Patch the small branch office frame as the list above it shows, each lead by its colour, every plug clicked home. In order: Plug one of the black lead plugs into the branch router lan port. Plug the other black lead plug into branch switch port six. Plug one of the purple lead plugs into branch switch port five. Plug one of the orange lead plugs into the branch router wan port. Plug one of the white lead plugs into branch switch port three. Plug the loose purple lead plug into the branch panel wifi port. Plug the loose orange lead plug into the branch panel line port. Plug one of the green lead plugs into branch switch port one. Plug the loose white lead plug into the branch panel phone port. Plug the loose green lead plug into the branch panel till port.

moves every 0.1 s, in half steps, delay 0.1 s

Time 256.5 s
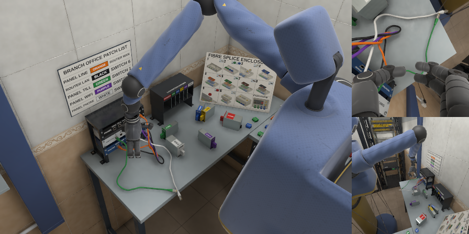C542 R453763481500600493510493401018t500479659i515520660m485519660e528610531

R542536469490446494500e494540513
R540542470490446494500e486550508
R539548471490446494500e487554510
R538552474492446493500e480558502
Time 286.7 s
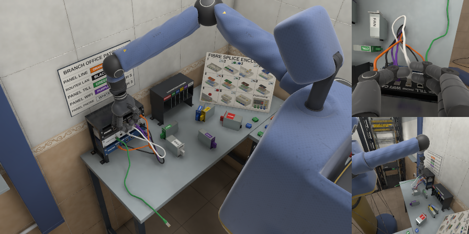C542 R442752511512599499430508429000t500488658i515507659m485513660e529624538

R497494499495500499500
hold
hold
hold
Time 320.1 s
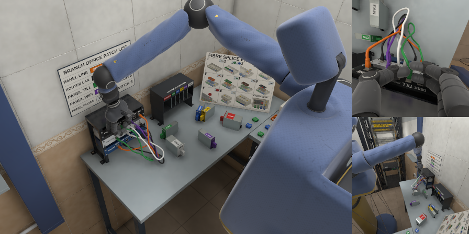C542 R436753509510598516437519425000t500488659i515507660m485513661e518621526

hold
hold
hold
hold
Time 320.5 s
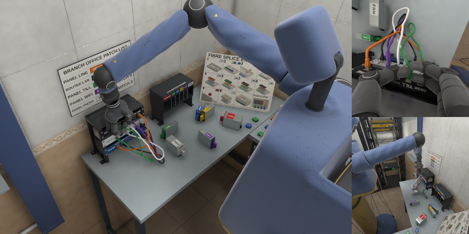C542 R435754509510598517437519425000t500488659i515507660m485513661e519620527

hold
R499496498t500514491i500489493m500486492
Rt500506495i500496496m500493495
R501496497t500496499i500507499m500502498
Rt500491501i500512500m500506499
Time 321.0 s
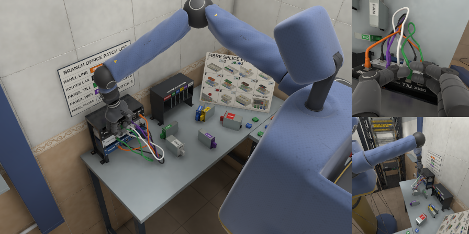C542 R436753509510598517437519425001t500488658i515508660m485513661e519620527

R501496495t500491501i500512500m500506499
Rt500492501m500505500
Rt500494501i500502500m500502500
hold
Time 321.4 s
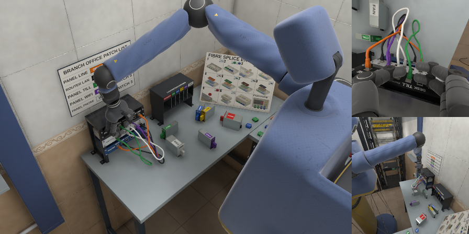C542 R436753509510598517437519425019t500479658i515520660m485520660e519620527

Rt500497501
hold
hold
R504482495498500504500t500499501
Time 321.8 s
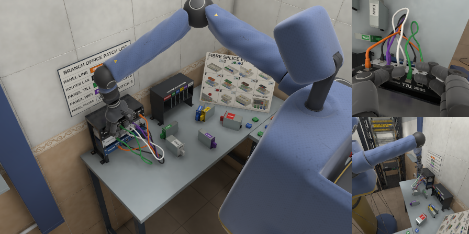C542 R436753509510598517437519425020t500477658i515520660m485520660e519620527

R509462492494500506500
R520442486493500511500t500501500
R533430477493502516500t500497500i500505500m500505500e564460547
R557428467496504521500t500489500i500513500m500513500e584456558
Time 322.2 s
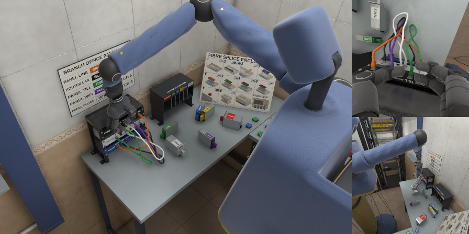C542 R438745507504599513436512424021t500477659i515520660m485520660e525616532

R576434459498506524500t500485505i500518508m500518508e595458561
R583450455502508524500t500486508
R578462455507508521500i500509507m500509507
R568476459509506516500t500497503
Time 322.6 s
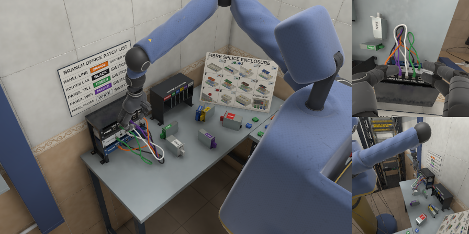C542 R453733499487598514431501427055t500461665i515537667m485538667e543606543

R556484465509506511500t500498501i500502501m500502501e524478505
R543490471507504508500t500499500
R534492476507504505500t500500499
R520494486
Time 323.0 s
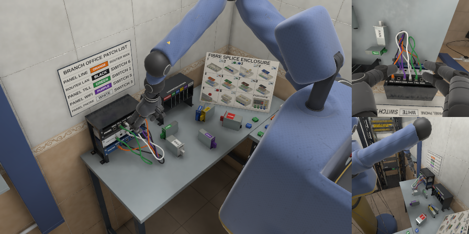C542 R464730493479596521429500430060t500458667i515540669m485540669e549601544

Rt500500501
R501498497500500500500
hold
hold
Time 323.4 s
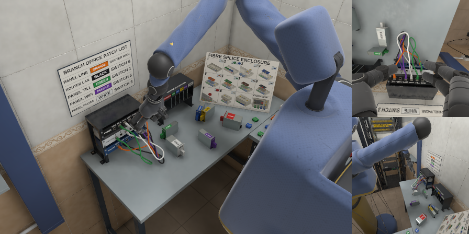C542 R466730492478595522428500430060t500458668i515540669m485540669e549600544

hold
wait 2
R499498494
hold
hold
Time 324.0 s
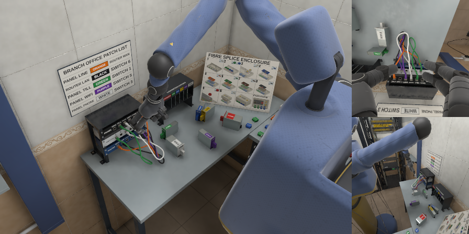C542 R466730492478595522428500430060t500458668i515540669m485540669e549600544

hold
hold
hold
hold
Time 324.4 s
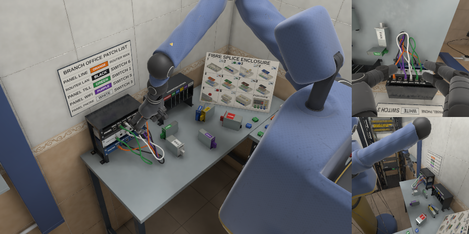C542 R466730492478595522428500430060t500458668i515540669m485540669e549600543

hold
hold
hold
hold
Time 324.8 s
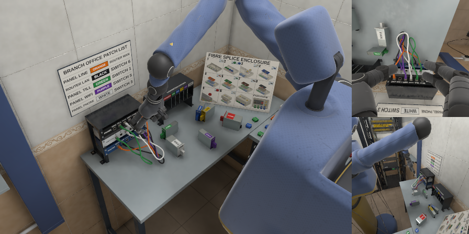C542 R466730492478595522428500430060t500458668i515540669m485540669e549600543

done
